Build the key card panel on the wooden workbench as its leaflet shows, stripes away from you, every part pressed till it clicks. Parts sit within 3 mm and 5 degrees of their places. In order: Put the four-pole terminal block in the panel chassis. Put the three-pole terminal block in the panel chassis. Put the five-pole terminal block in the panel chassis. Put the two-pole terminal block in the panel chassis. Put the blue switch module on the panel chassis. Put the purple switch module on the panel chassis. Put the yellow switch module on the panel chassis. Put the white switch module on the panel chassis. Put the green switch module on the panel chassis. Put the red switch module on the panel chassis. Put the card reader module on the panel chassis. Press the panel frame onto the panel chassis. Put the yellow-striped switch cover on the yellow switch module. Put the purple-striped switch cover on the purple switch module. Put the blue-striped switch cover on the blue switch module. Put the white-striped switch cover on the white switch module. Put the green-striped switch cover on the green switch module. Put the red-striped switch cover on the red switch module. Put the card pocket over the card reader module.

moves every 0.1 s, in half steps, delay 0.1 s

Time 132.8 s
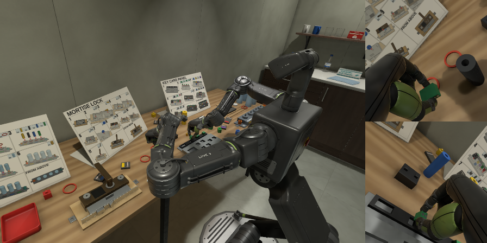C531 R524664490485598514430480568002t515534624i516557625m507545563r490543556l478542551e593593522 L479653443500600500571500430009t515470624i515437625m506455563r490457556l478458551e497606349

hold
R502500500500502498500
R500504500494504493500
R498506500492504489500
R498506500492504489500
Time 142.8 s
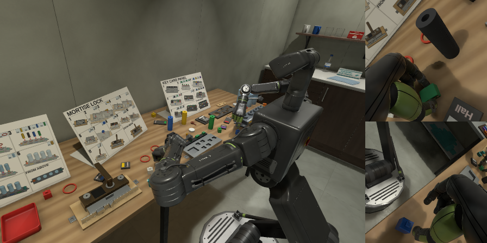C531 R601659521500600500463500407026t515518624i515576626m506543574r490540566l479539560e678593534 L488676437500600500571500430014t515473624i515433625m507455563r490457556l478458551e500611345

Lt500508500i500490500m500501506r500501504l500501503
Lt500504500i500491500m500500506r500502507l501502506
Li500497500m500500506l500501503
Li500501500m500500505r500500503l500500503
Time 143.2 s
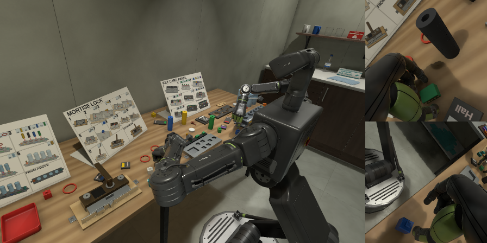C531 R601659521500600500463500407026t515518624i515576626m506543574r490540566l479539560e678593534 L488676437500600500571500430026t515481624i515423625m507456570r490459563l479460557e500611345

Lm500500504r500500502l500500502
Lt500500501r500500502
hold
Lr500500502l500500501
Rt500497501i500504501m500500505
Rt500488502i502512502m499505523 Li500501501
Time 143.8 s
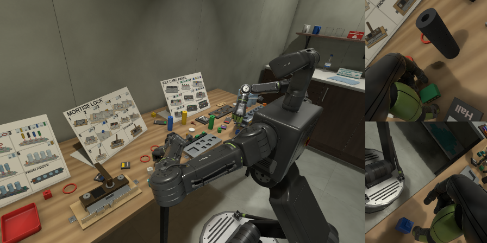C531 R601659521500600500463500407026t515518624i515576626m506543574r490540566l479539560e678593534 L488675437501600500571500430025t515480625i515425625m506456574r490459566l478460559e500611345

Rt500478500i505523500m499529544 Li500501500l501501501
Rt500475498i505521499m501552543 Li500501500
Rt500482497i502516497m501551525
Ri504508498m501536507
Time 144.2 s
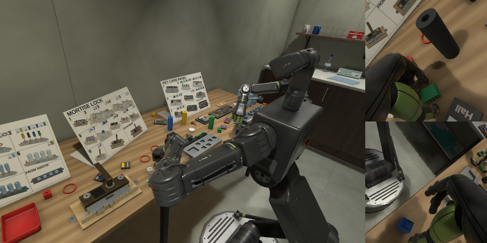C531 R601659521500600500463500407082t515493625i520601626m506581623r490540566l479539560e678593534 L488675437500600500571500430025t515480625i515426625m507456574r490459566l479461560e500611345

Rm501517500
hold
Lt500500499
Rm500501500 L502496500
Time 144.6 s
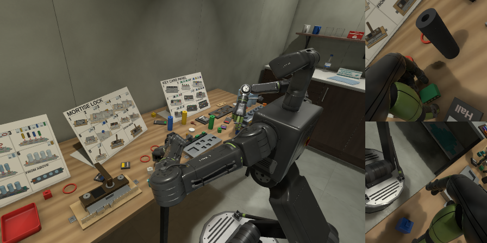C531 R601659521500600500463500407096t515488623i524606624m507606625r490540566l479539560e678593534 L488675437500600500571500430025t515480625i515426625m507456574r490459566l479461560e500611345

L502480500
L500462500t500505500i499496500
L500442500498504502500i500496500
L502434500495512505500
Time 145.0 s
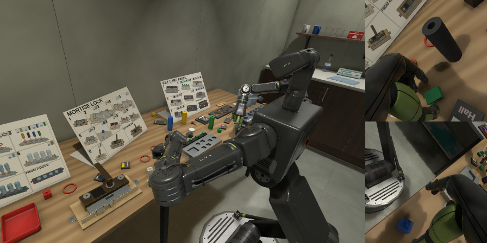C531 R601659521500600500463500407096t515488623i524606624m507607625r490540566l479539560e678593534 L488668437500600499570500429029t515484624i515423625m507456574r490459566l479461560e500609344

L504450499491532514500
R500500500 L506470499486550521500
L506482499487556525500
L506486499489556525500
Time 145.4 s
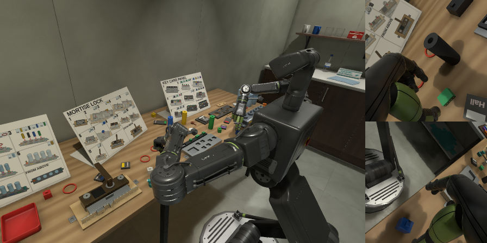C531 R601659522500600500463500407096t515488623i524606624m507607625r490540566l479539560e678593534 L488660437484599493544500410031t515485624i515422625m507456574r490459566l479461560e500606343

L506488499491556526500
L507488496494556530500
L507490494498558531500
L505490493500558529500
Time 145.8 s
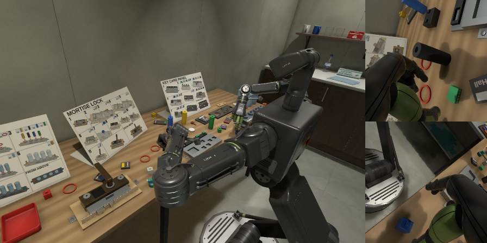C531 R601659522500600500463500407096t515488623i524606624m507607625r490540566l479539560e678593534 L489658437461592500502500400031t515485624i515422625m507456574r490459566l479461560e503604338

L505492493504558528500
L505494493508556529500
L505498493509552527500
L503498493511550522500
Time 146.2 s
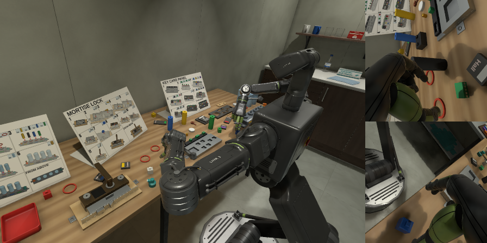C531 R601659522500600500463500407096t515488623i524606624m507607625r490540566l479539560e678593534 L489656437447582523460500408031t515485624i515422625m507456574r490459566l479461560e508600331

L501504494510544518500
L499512494511536516500
L499518494511532514500
L497524496508522511500
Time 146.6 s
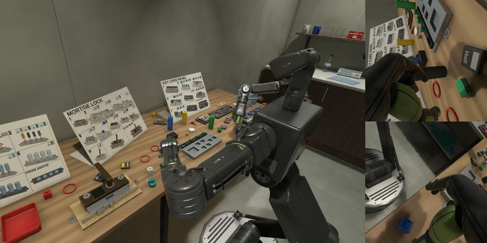C531 R601659522500600500463500407096t515488623i524606624m507607625r490540566l479539560e678593534 L489658436448572545435501424031t515485624i515422625m507456574r490459566l479461560e511599328

L500534498503510505500
L502528500500504502500
R502498500 L502512500
hold
